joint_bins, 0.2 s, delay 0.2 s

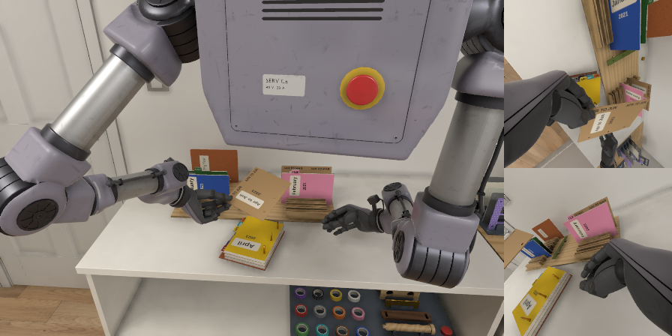R joints -12 -5 93 59 -59 -6, 352 -32 82, -19 86 -47, 98 14 -15, 4, tips 15 37 125, 21 57 125, 5 57 125, -12 57 122, -30 58 110. L joints -49 31 127 55 -31 108, 266 243 183, 54 -83 -10, -25 -28 93, 0, tips 15 -42 123, 21 -53 125, 5 -52 125, -12 -43 56, -28 -40 51. Torso joints 713. Base. Camera -479 -27 690, 86 23 -46, 25 -97 -2

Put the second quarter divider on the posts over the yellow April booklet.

128 128 128 128 128 128 12 128 128 128 128 128 128 128 128 128 128 128 128 128 128 128 134 121 109 152 127 111 0 128 128 128 128 128 128 128 128 128 128 128 128 128 128 128 128 128 128 128
